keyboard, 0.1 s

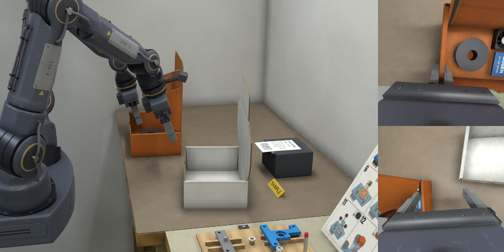R -58 487 1429, 29 92 27, 18 22 -96, 110. L -177 564 1724, 26 96 4, 12 1 -99, 9. Base. Camera 1459, 0 32 95, 100 0 0

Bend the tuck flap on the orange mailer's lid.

L> x1
